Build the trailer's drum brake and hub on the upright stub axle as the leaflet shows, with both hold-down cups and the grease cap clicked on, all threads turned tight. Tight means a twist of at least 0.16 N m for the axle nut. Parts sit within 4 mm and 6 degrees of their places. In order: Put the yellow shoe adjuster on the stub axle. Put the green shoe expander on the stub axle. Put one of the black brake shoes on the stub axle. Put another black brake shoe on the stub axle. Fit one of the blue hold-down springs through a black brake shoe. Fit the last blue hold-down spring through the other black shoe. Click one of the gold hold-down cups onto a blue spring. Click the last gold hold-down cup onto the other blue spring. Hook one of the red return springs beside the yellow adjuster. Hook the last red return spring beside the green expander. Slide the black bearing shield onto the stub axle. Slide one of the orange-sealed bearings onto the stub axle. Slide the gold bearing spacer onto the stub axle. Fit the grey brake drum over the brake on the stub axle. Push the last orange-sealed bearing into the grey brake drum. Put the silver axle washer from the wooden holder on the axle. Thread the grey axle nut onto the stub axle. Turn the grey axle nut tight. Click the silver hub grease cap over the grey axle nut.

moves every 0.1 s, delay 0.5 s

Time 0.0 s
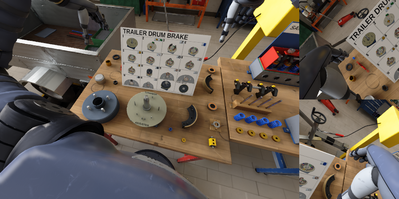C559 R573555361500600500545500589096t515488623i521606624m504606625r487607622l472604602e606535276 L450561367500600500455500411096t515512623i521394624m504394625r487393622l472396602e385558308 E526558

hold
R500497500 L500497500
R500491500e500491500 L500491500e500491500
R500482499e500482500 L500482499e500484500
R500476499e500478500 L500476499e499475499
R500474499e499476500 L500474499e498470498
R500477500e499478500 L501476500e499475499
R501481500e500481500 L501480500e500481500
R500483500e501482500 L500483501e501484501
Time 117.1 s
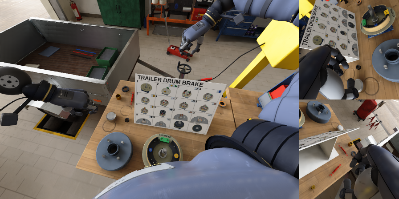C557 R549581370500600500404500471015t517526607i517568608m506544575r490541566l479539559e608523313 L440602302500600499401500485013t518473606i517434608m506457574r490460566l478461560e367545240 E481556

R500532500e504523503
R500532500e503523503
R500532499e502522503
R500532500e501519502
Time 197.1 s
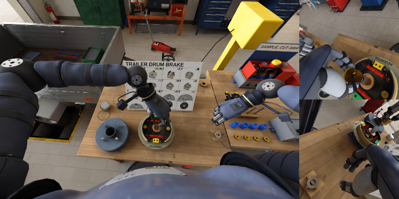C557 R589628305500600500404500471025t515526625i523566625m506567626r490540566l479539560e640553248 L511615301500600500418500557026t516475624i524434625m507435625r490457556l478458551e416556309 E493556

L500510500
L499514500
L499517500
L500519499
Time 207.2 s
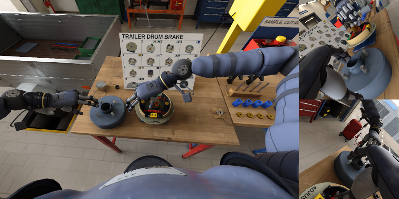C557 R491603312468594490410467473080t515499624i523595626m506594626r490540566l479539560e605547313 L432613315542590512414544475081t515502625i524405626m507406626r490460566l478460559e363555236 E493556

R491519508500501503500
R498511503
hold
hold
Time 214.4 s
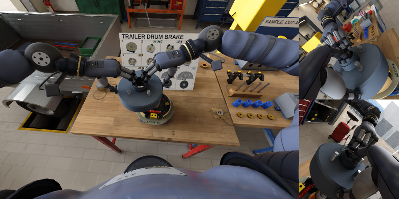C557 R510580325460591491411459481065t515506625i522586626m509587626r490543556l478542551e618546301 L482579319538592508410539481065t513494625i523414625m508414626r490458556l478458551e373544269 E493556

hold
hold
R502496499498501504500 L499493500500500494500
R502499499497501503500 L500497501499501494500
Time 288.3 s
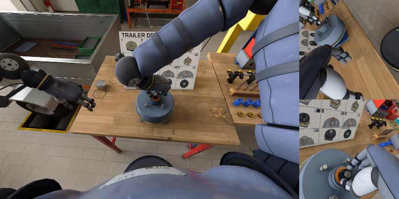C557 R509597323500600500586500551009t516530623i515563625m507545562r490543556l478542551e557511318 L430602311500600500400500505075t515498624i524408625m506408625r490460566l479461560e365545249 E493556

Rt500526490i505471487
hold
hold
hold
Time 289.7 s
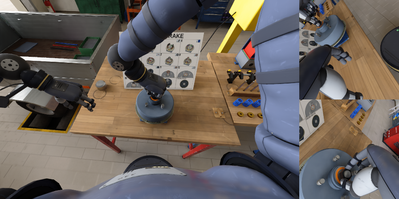C557 R509597323500600500600500499009t516530623i518563625m507545562r490543556l478542551e539497306 L430602311500600500400500505075t515498624i524408625m506408625r490460566l479461560e365545249 E493556

Ri501502500
Rt500498500i499501500m500499504r500498502l500499501
R501500500500494500500i498501500m500499506r500498506l501498505
R501500500499480500500t499498501i497501500r500500505l500499504e513505507
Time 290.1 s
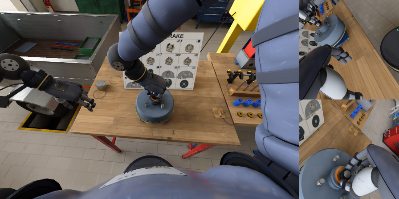C557 R509597323500600500600500499012t516528624i518566626m507545562r490543556l478542551e539497306 L430602311500600500400500505075t515498624i524408625m506408625r490460566l479461560e365545249 E493556

R501500500500466500500m499500506r500499504l500499503e522508512
R502500500500454500500m499500506r500500502l500500502e533515518
R501500500500446500500i499501500r500500502e545525524
R500500501500444501500r500500502e550528522
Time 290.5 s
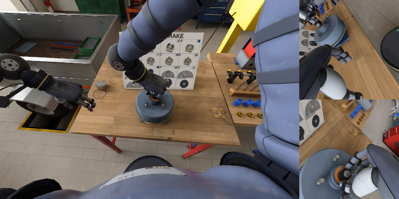C557 R509597323500600500600500500016t516525624i518568626m507544564r490541557l478541551e539497306 L430602311500600500400500505075t515498624i524408625m506408625r490460566l479461560e365545249 E493556

R500500501501445501500m500500502r500500502l500500502
R500500501501445501500r500500502
R500499500500444500500r500500502
R500499500500444500500l501500501e560508487
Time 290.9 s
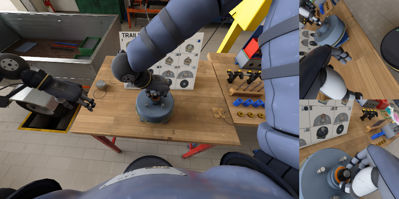C556 R509597323500600499584500555018t515524625i516569626m506544572r490541562l478540556e549500311 L430602311500600500400500505075t515498624i524408625m506408625r490460566l479461560e365545249 E493556

R501500500500447501500r500499501l501500501
R501500501500454501500e548510483
R500500501501465501500t500507500i500494500l500499501
R499499501501481501500
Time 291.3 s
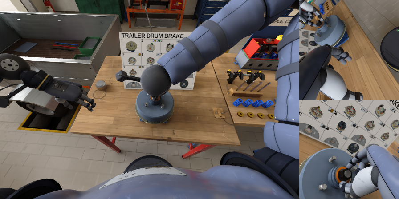C557 R509597323500600499514501599018t515524625i515570626m506544574r490541564l478540558e570508315 L430602311500600500400500505075t515498624i524408625m506408625r490460566l479461560e365545249 E493556

R499500501500493500500i500494500
R500500501499500500500t500506499i500499499
R501500500500509500500t500502499i500497499
R501500500500522500500t501512496i502487496m500500499r500501499l501500499e482496508
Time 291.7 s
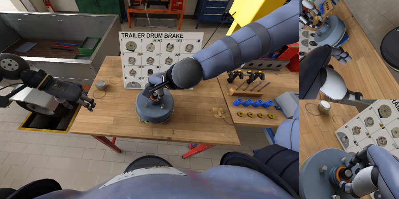C557 R509597323500600500444500583018t515524625i515570626m506544574r490540566l479540559e593512309 L430602311500600500400500505075t515498624i524408625m506408625r490460566l479461560e365545249 E493556

R500500500500534500500t502522492i504475492m500500497r500500497l501500497
R499500499500546500500t503530487i505467486e451490516
R499500499500553500500m500500497r500500497
R500500499500556499500t504530488m500500497r500500497l501501497e439492513
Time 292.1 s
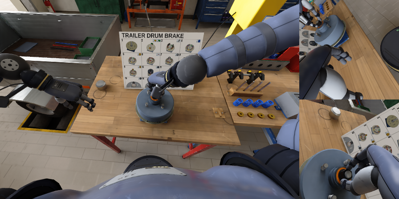C557 R509597323500600500436500577010t515530625i515566626m506544574r490540566l478539559e598512307 L430602311500600500400500505075t515498624i524408625m506408625r490460566l479461560e365545249 E493556

R500500499500556499500t506529488m500500497
R500500499500556499500m500500497r500500497e453501506
R500500499500556500500t507530487m500500497r500500497l500500498
R501500499500556500500
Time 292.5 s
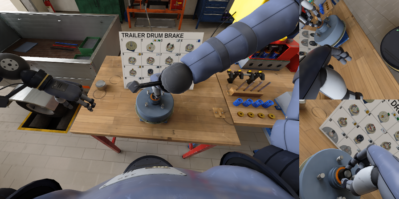C557 R509597323499600500488500599007t514532624i517564626m506544572r490540563l479539557e585510312 L430602311500600500400500505075t515498624i524408625m506408625r490460566l479461560e365545249 E493556

R501500498499550500500t508530487m500500497r500501497l500500498e470487491
R501500498499540500500e459460470
R501500499500532500500m500500497l500501499e457459463
R501500500500520500500e473478476
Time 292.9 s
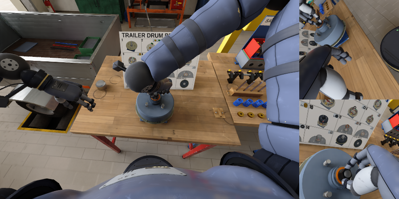C557 R509597323500600500567500574007t513532624i518564626m506544568r490540560l479540554e562508317 L430602311500600500400500505075t515498624i524408625m506408625r490460566l479461560e365545249 E493556

R501500500500508500500m500501498r499501499
hold
Ri502470487r499502499l500501499
Rt504526490i502474489
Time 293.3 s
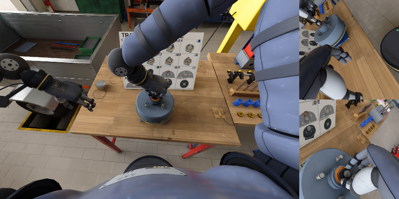C557 R509597323500600500599500514008t516531624i518564626m506544565r491541557l479540552e547503312 L430602311500600500400500505075t515498624i524408625m506408625r490460566l479461560e365545249 E493556

Rt502511497i500489497r500501500
Rt499500500i501500500r500499500l500499501
Rt498498500i502502500
Rt498497500i501503500r500499500
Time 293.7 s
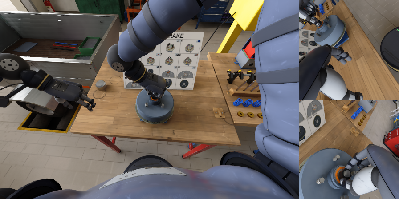C557 R509597323500600500600500501008t517531624i518564625m506545563r490541556l479541552e539497306 L430602311500600500400500505075t515498624i524408625m506408625r490460566l479461560e365545249 E493556

Rt499497499i502504500
Rt498495499i500505500m500499504r500499504l501500502
Ri499502500m500498507r500499503l501498503
R500500500500499501500t498497500i497501500m500499508r500499507l501499505
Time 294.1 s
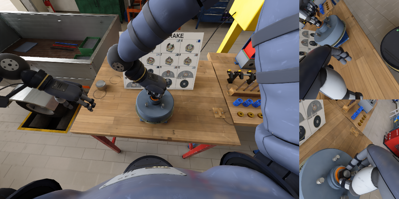C557 R509597323500600500600500502010t518529625i517565626m506545563r490542556l478541551e540497306 L430602311500600500400500505075t515498624i524408625m506408625r490460566l479461560e365545249 E493556

R500500500500488500500m500500506e509503505
R501499500500474500500t500500501m500500505l500500502e519508511
R501500500500460500500m500500502r500500502l500500502e527509513
R501500500500449500500t500501500m500500502r500500502e537517519
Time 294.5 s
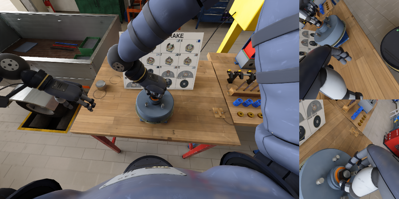C557 R509597323501600500600499502017t516525624i518570626m506544565r490541558l478540553e540497306 L430602311500600500400500505075t515498624i524408625m506408625r490460566l479461560e365545249 E493556

R500500500500444500500e547525522
R500500501500444501500l501500502e552525517
R500500501500444501500r500500501
R500500501501444501500
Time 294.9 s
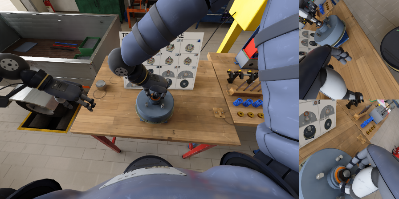C557 R509597323500600500596500529019t515523624i515570626m506543573r490540564l478539557e544498308 L430602311500600500400500505075t515498624i524408625m506408625r490460566l479461560e365545249 E493556

R500500500501443500500e559507489
R501500500500443500500
R501500500500447500500e557510481
R501500501500452501500
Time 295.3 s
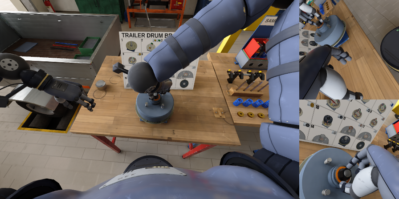C557 R509597323500600499543501590018t515524624i515570626m506543573r490540566l479539559e563508316 L430602311500600500400500505075t515498624i524408625m506408625r490460566l479461560e365545249 E493556

R500500501500458501500e529501482
R499500501499466501500
R499499501499473500500
R500499501500476500500
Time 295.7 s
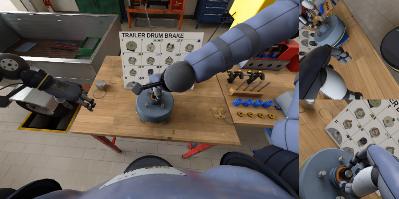C556 R509597323501600500460501591018t515524624i515570626m506543574r490540566l479539560e588512312 L430602311500600500400500505075t515498624i524408625m506408625r490460566l479461560e365545249 E493556

R500499502501476501500e506506500
R500500502500475501500e515528506
R501501501500473500500e518544510
R501500500500472500500e513549512
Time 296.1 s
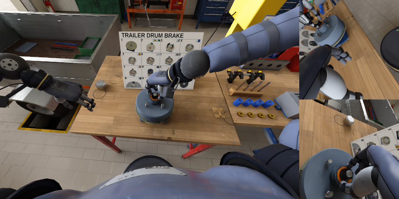C557 R509597323501600499416501554018t515524624i515570626m506543574r490540566l479539560e601512305 L430602311500600500400500505075t515498624i524408625m506408625r490460566l479461560e365545249 E493556

R500500500500472500500e507545512
R500501500500467500500
R500501500500458500500
R499500500500451500500
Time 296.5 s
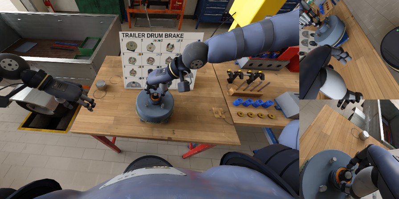C556 R509597324500600500402500519018t515524624i515570626m506543574r490540566l479539560e604516305 L430602311500600500400500505075t515498624i524408625m506408625r490460566l479461560e365545249 E493556

R499500500500447500500
R500500500500444500500e457510524
R500500499500443500500
R500500499500443500500e452501518
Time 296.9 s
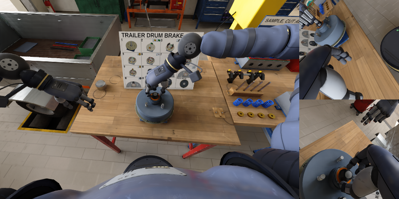C556 R509597323501600500404500472018t515524624i515570626m506543574r490540566l479539560e607534310 L430602311500600500400500505075t515498624i524408625m506408625r490460566l479461560e365545249 E493556

R500501500501443500500
R500500500501445499500e456495510
R500500500501451499500e462481505
R500500500501461499500t500504500i500494500e470470500
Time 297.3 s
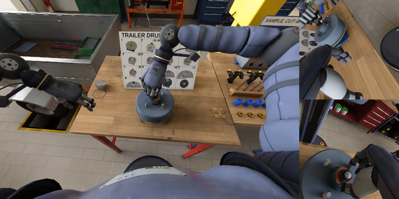C557 R509597323500600500454500411018t515524624i515570626m506543574r490540566l479539560e593542320 L430602311500600500400500505075t515498624i524408625m506408625r490460566l479461560e365545249 E493556

R501500500501477499500
R501500500501491499500t500504500i500494499
R502500501500499500500t500499500i500494500
R501500501500506500500i500494500m500500501
